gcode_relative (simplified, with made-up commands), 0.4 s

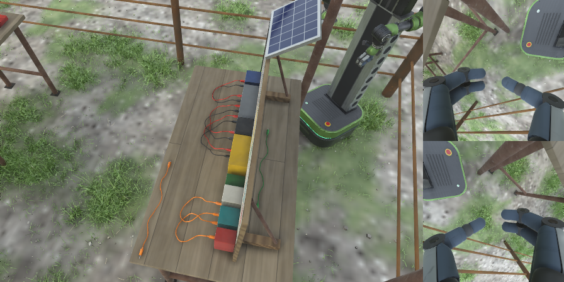R 250 -189 983, 36 5 -93, 93 -1 36, 24, tips 0 -21 129, 12 20 130, -12 20 130. L 249 190 983, 36 -5 -93, -93 -1 -36, 25, tips 0 22 129, 12 -20 131, -12 -21 130. Base. Camera 1756 946 2248, -28 -48 -83, -86 50 0

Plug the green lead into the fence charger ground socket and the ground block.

T1 G91 G1 X-0.1 Y0.5 Z0.1 A0.0 B0.0 C0.0 S24.7
T2 G91 G1 X-0.1 Y0.5 Z-0.1 A0.0 B0.0 C0.0 S24.8
M100 (base) 16.6 122.4 -14.3
